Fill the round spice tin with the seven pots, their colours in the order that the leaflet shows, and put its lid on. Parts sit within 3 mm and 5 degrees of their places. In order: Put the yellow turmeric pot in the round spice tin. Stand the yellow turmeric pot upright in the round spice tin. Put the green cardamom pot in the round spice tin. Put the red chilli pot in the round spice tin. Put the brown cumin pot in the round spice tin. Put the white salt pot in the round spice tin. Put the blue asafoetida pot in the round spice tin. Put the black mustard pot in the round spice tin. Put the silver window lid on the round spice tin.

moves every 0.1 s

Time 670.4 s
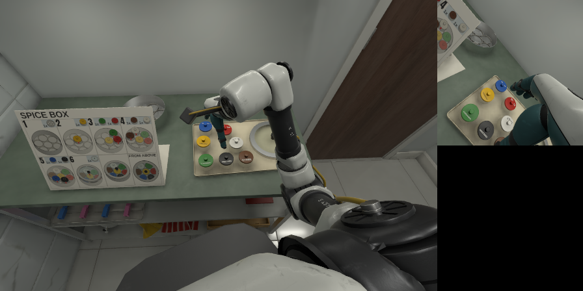C555 R499608340500600500462500593096t515488623i521606624m504606625r487607622l472604602e554619294

R499499499
hold
Ri501500500r500489501l500498501
R499498499i502500500m501500500r500458494l502476507
Rm502500500r502436467l506446496
Rm502500500r503448447l507438468
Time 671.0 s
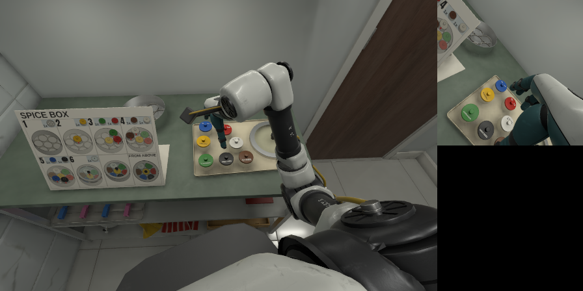C555 R499608340500600500463500593096t515488623i523605624m505606625r488564614l474578609e554619294

Ri501500500r502476456l504462454
Rl502488462
Rl500500484
Rr500501495l501500494
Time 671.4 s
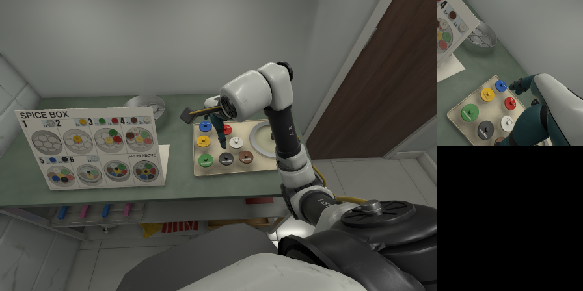C555 R499608340500600500463500593096t515488623i524605624m506606625r490540570l479539562e554619294

Rr500500498l500500498
Rr500500498
R498499499500502501500r500500498
R498499500499503502500r500500498
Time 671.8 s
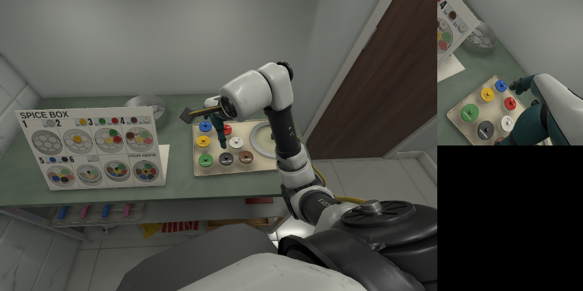C555 R498608340499600500463500593096t515488623i524605624m506606625r490540567l478539560e554619294

R497498500498504503500
R497498501498505504500
R496498501498506505500
R496499502497507506500
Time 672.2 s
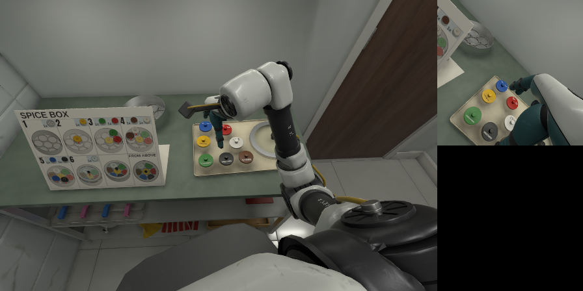C555 R497608340494600497470501595096t515488623i524605624m506606625r490540566l478539560e554619295

R495498502497508506500
R494498502496509507500
R494498502496510508500
R494498503495511509500
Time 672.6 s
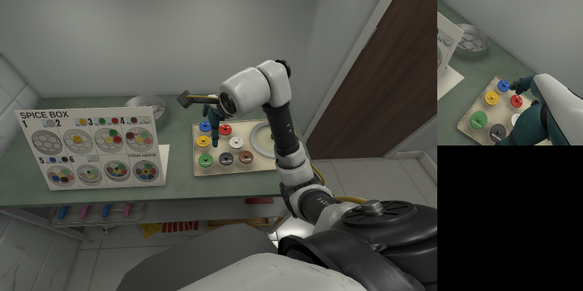C555 R495608341484598493481503598096t515488623i524605624m506606625r490540566l478539560e554619295

R494497504495513510500
R493497505494514510500
R493497505494514511500
R493497505493515511500
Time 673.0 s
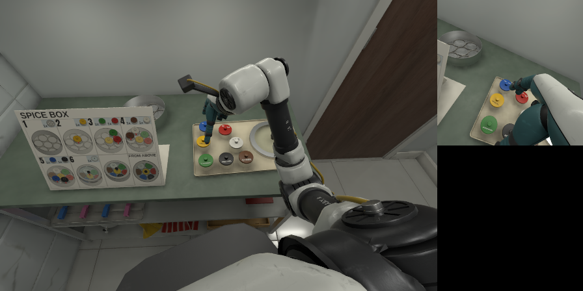C555 R492607344468594490499510599096t515488623i524605624m506606625r490540566l478539560e553618296

R493497506493517512500
R493496507492517513500
R493496508492518513500
R494496508492519513500
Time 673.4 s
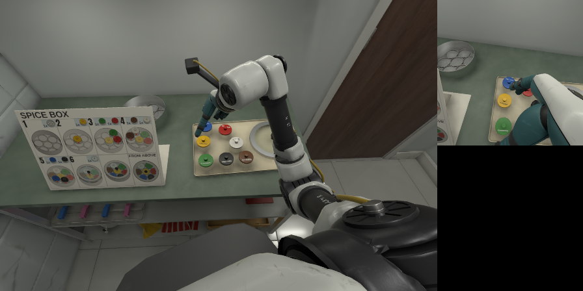C555 R489606347450586490520523595096t515488623i524605624m506606625r490540566l478539560e553617297

R493496508491520514500
R494496509490521515500
R494496510489522515500
R495496511489523515500
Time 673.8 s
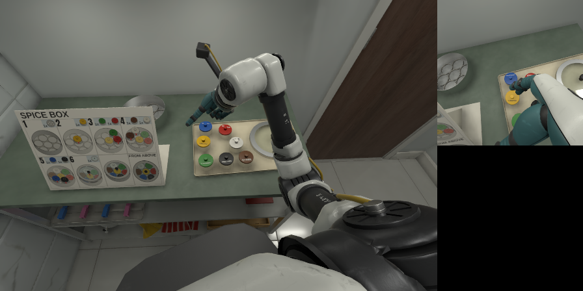C555 R486604351432573496539541582096t515488623i524605624m506606625r490540566l478539560e552617298

R495496512489523515500
R496496512488524515500
R497497512487525516500
R498497512487525516500
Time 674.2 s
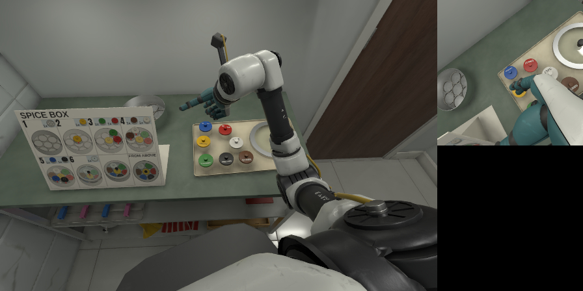C555 R484603357419557510552563558096t515488623i524605624m506606625r490540566l478539560e551616299

R499497512487525516500
R500497512486526515500
R500498512485527516500
R500499512485527516500
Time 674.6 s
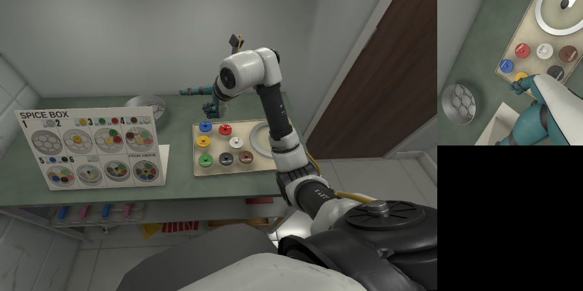C555 R484602363415543531551583525096t515488623i524605624m506606625r490540566l478539560e551615301

R501500511485527515500
R502500511484527515500
R502501510484528515500
R503502510484528515500
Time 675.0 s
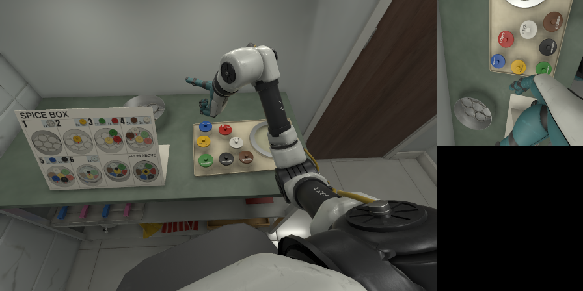C555 R485602369423535553535593489096t515488623i524605624m506606625r490540566l478539560e550614302

R503503508483528515500
R504503507483528515500
R504503507483528514500
R503503506482527514500
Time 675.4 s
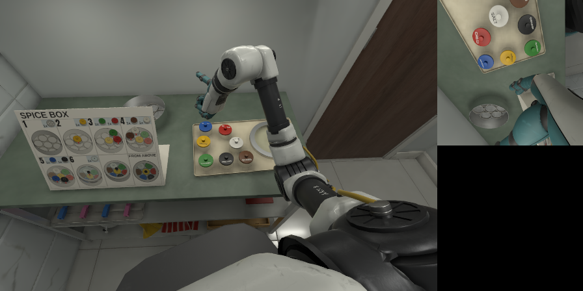C555 R488604373441536572505591459096t515488623i524605624m506606625r490540566l478539560e550613303

R502504505482527514500
R502504503482527513500
R502504502482527513500
R502504501482526512500
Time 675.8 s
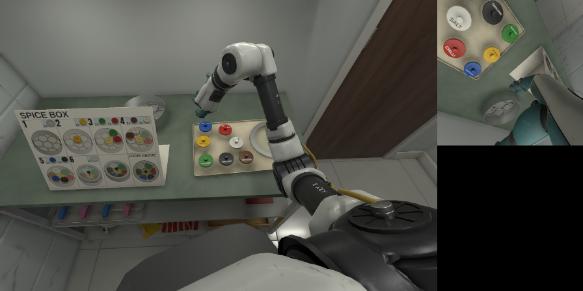C555 R490607376462546580470576442096t515488623i524605624m506606625r490540566l478539560e549612305

R502504501482526512500
R501504500482525512500
R500504499482525511500
R499504498482524510500
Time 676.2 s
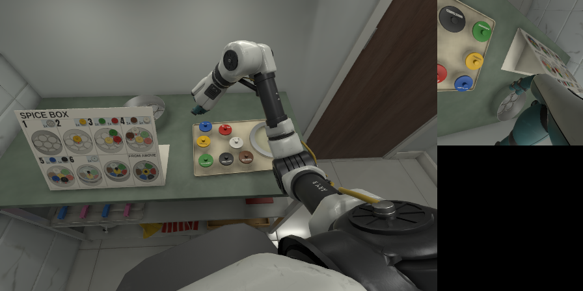C555 R491610376481562576439553442096t515488623i524605624m506606625r490540566l478539560e548611306

R498503498483523510500
R498502498483522510500
R498501498483522509500
R498501497483522509500
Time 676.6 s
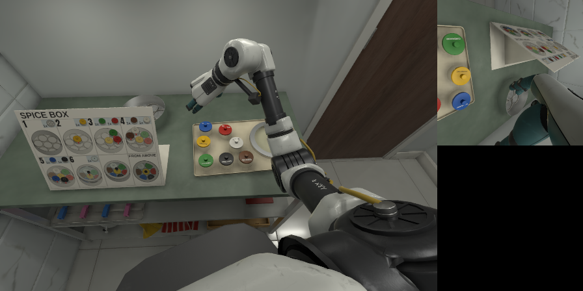C555 R491612375494578563416530455096t515488623i524605624m506606625r490540566l478539560e548610307

R497501497484521508500
R496500497485519508500
R496499497485518508500
R496500497486518507500
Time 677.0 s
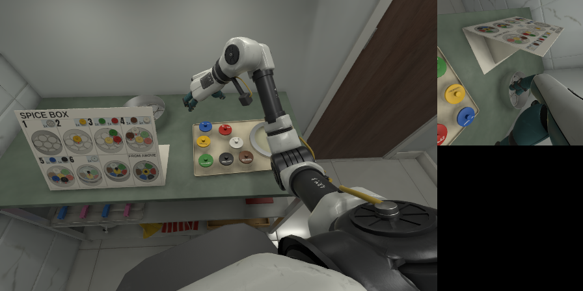C555 R490613374499589545404512475096t515488623i524605624m506606625r490540566l478539560e547609308

R496499497486517506500
R496499497487515506500
R496498498488514506500
R496498498489514505500
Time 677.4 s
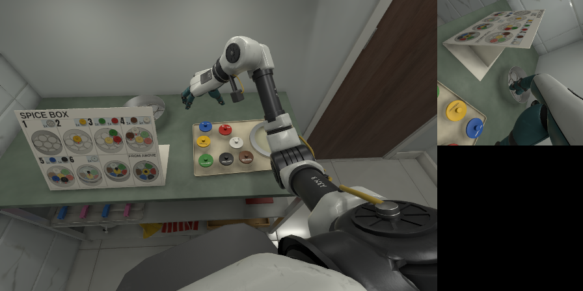C555 R489614373500596528400501495096t515488623i524605624m506606625r490540566l478539560e547608309

R496497498489513505500
R496498498490511504500
R496498498491510504500
R496498498492509503500
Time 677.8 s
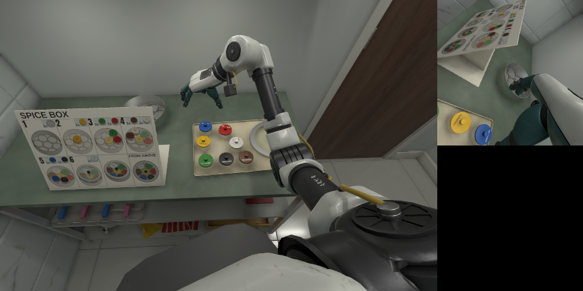C555 R487614372497599514401496512096t515488623i524605624m506606625r490540566l478539560e546607310

R497497498493508503500
R498497498494507502500
R498498498495506502500
R498498499496505502500
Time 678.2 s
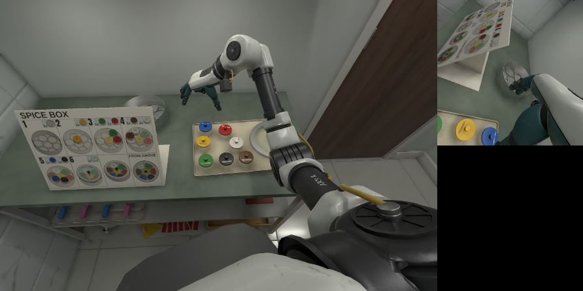C555 R487613371495600505403494523096t515488623i524605624m506606625r490540566l478539560e546607310

R498498499497503502500
R499498499498502501500
hold
hold
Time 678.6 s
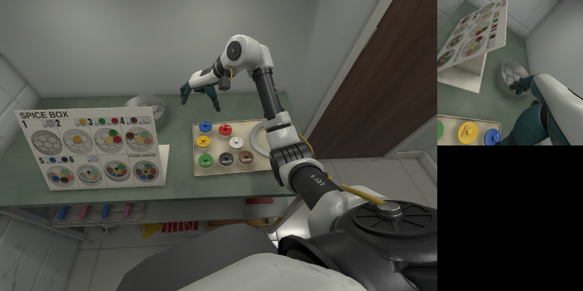C555 R486613371493600502404493526096t515488623i524605624m506606625r490540566l478539560e546607310

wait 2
R499497498
R498497497
hold
R499498498
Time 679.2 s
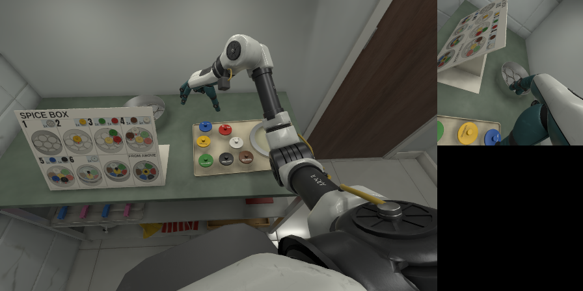C555 R486613371493600502404493526096t515488623i524605624m506606625r490540566l478539560e546607310

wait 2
R500499499
R499504499e501506501
R499513498e501514501
R499522498e501523501
R500526499e502526500
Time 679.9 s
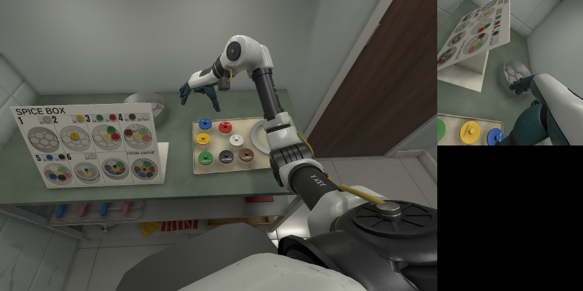C555 R486614370493600502404493526096t515488623i524605624m506606625r490540566l478539560e547608309

R500526499e502526501
R499522499500500500500e502524502
R499520498e501524503
R499519498e501523503
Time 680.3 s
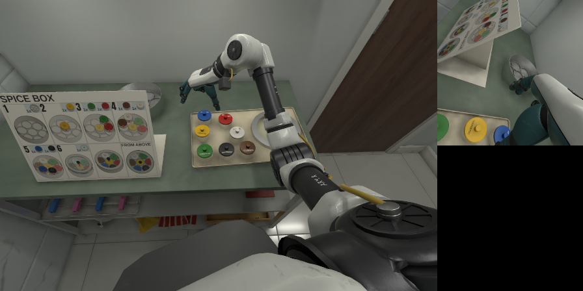C556 R487615368493600502404493526096t515488623i524605624m506606625r490540566l478539560e548608307

R500519499e502523503
R500518499e502522504
R500516499e502522505
R499510498e501519506
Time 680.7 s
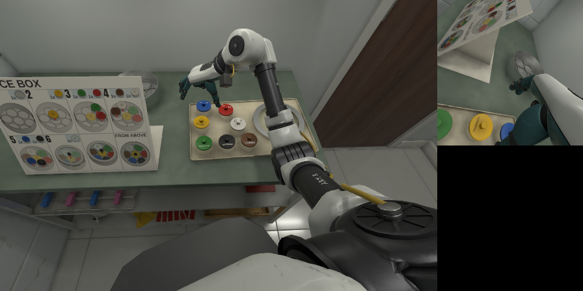C558 R488613365493600502404493526096t515488623i524605624m506606625r490540566l478539560e550608305

R499502499
R499497498
hold
hold
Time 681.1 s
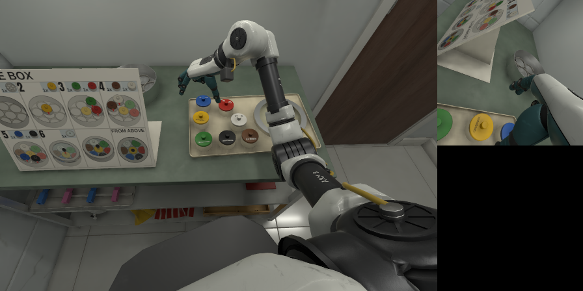C558 R489610364493600502404493526096t515488623i524605624m506606625r490540566l478539560e550607305

R500500499
Rt500502501i500497501m500498500
R500507499500503500500t500512501i500485501m500488500
R499518499500506500500t500511501
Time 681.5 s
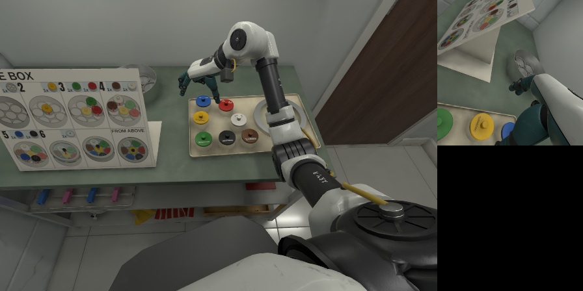C558 R489611364493600502404493527095t515491624i524600626m506603625r490540566l478539560e550608305

R499529498500508500500t500513501i500489500m500488500
R499533498500510500500t500512500i500490500m500488500
R500526498500508500500t500512500i500489500m500488500
Rt500511500i500489500m500488500
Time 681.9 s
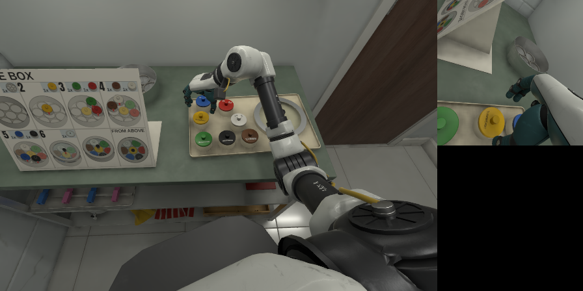C558 R489624364493600502408493539062t515508625i524584626m506586625r490540566l478539560e552613298

R499501499t500511500i500489500m500488500
Rt500510500i500488500m500488500
Rt500509500i500494500m500488500
Rt500509500i500494500m500495500
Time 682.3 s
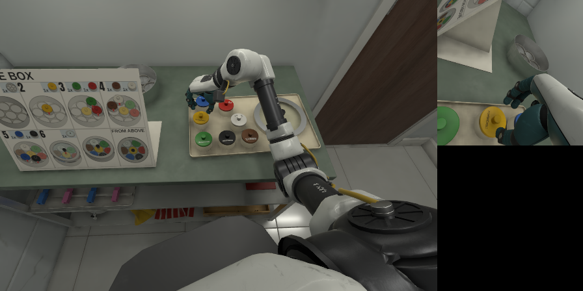C558 R489624364493600502408493539036t515520625i524570626m506571625r490540566l478539560e552614298

Rt500503500m500496500
Rt500504500
Rt500503499i500497499m500497499
R500498499501500500500t500502500i500500499m500499500
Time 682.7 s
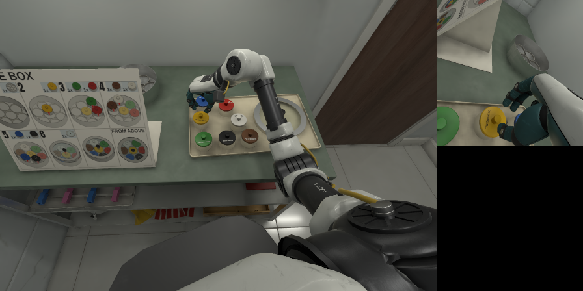C558 R489624364493600502408493539026t515526624i524566625m506567625r490540566l478539560e552614298

hold
Ri500501500
hold
R499500498
R499507498
R498517499t500505500i500498501m500496500
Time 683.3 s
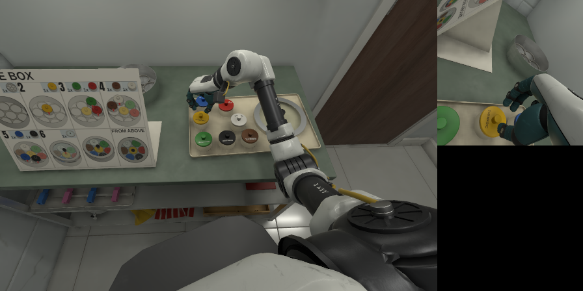C558 R489625364493600503408492539026t515526625i524567625m506567625r490540566l478539560e553614297

R499521499t500506500i500496501m500495500
R499516499t500506500i500495500m500495500
R500509499t500505500i500493500m500495500
R499504499t500505500i500493500m500495500
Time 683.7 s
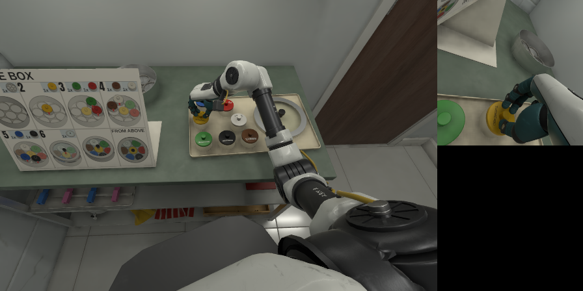C558 R489632364493600503408493539014t515532625i524562626m506561626r490540566l478539560e552616295

Rt500505500i500494500m500495500
Rt500500499i500497500m500494500
R499500499t500503499i500497499m500499499
Rt500507498i499495498m500498498l501501499
Rt501513497i499494498m500497498r500500497l501501498
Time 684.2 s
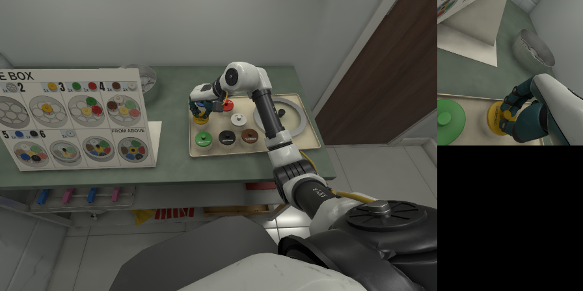C558 R489633364493600503408493539009t515533625i524557626m506557625r490540566l479539559e552616295

Rt501515496i498493498m500495498l501500497
Rr500500497l501500497
R500495499r500500497
R499484499r500500497l501500498
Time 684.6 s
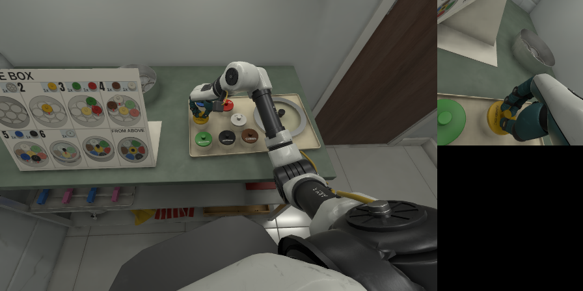C558 R489632364493600503408493539008t515535625i524558626m506557625r490540562l479539556e552616295

R499470501i499492497r500500497l500500498
R497458505
R495457514500501499500t502512496r500501497l500500498
R489466528500502499500
